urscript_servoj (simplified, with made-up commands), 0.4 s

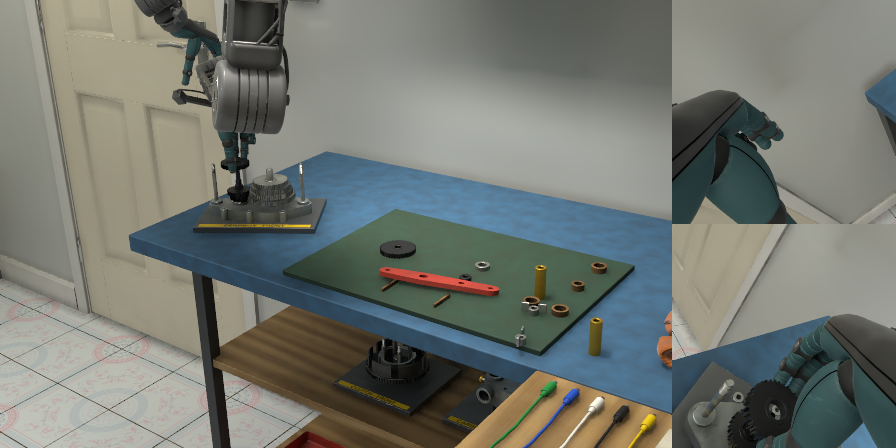R joints -15 11 -66 104 -26 -51 27, 163 133 925, 2 3 -100, 69 73 4, 46, tips 15 13 124, 24 74 125, 6 73 126, -10 42 56. L joints -10 104 -56 120 -26 -29 130, 299 491 1012, 1 0 -100, -99 -17 -1, 96, tips 15 12 123, 21 -106 124, 4 -106 125, -13 -107 122. Torso joints 604. Base. Camera -648 -1366 1473, 53 76 -38, 81 -59 -5
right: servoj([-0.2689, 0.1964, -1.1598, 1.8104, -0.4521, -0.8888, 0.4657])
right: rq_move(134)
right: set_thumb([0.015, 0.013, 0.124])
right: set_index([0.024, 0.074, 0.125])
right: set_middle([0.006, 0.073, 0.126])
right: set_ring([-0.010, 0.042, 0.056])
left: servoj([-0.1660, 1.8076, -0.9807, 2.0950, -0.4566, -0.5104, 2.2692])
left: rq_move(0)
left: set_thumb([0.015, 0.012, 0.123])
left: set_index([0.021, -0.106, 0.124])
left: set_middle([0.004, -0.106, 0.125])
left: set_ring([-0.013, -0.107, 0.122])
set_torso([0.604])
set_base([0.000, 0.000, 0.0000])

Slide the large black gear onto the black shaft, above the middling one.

right: servoj([-0.2485, 0.1954, -1.1665, 1.7988, -0.4289, -0.8985, 0.4352])
right: rq_move(174)
right: set_thumb([0.017, 0.040, 0.119])
right: set_index([0.022, 0.059, 0.122])
right: set_middle([0.006, 0.059, 0.121])
right: set_ring([-0.010, 0.043, 0.056])
left: servoj([-0.1658, 1.8075, -0.9814, 2.0950, -0.4575, -0.5105, 2.2699])
set_base([0.000, 0.000, 0.0002])
